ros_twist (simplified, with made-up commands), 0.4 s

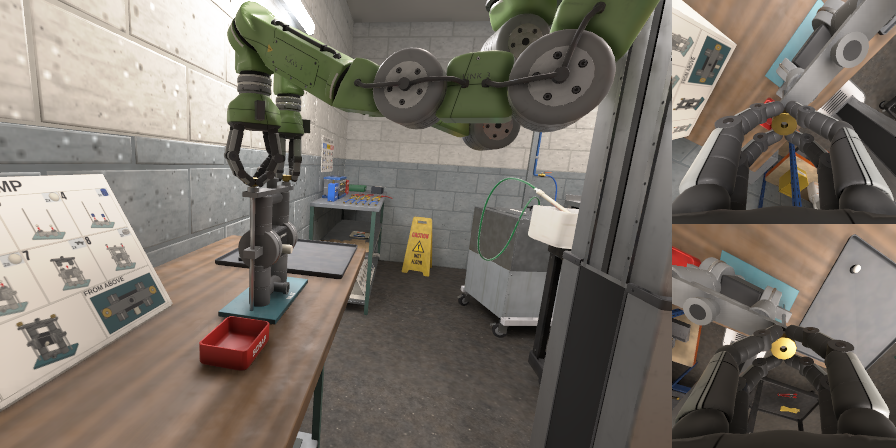R 575 -152 277, 0 0 -100, 43 -90 0, 2, tips 19 -8 146, 18 10 146, -18 7 145, -18 -10 145. L 582 39 277, 0 0 -100, -82 -58 0, 1, tips 19 9 146, 18 -8 145, -18 -9 146, -18 9 146. Base. Camera 334 649 318, 14 -97 -18, -99 -15 6

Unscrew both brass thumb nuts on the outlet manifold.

right_twist: {linear: {x: 0.000, y: 0.000, z: 0.000}, angular: {x: 0.00, y: 0.00, z: -0.53}}
right_gripper: {position: 0.024}
right_thumb: {thumb_x: 0.002, thumb_y: -0.032, thumb_z: 0.005}
right_index: {index_x: 0.000, index_y: 0.033, index_z: 0.006}
right_middle: {middle_x: 0.000, middle_y: 0.039, middle_z: 0.008}
right_ring: {ring_x: 0.000, ring_y: -0.026, ring_z: 0.005}
left_twist: {linear: {x: 0.000, y: 0.000, z: -0.001}, angular: {x: 0.00, y: 0.00, z: -0.52}}
left_gripper: {position: 0.007}
left_thumb: {thumb_x: 0.000, thumb_y: 0.013, thumb_z: 0.003}
left_index: {index_x: 0.000, index_y: -0.015, index_z: 0.004}
left_middle: {middle_x: 0.000, middle_y: -0.015, middle_z: 0.004}
left_ring: {ring_x: 0.000, ring_y: 0.018, ring_z: 0.004}
cmd_vel: {linear: {x: 0.000, y: 0.000}, angular: {z: 0.000}}
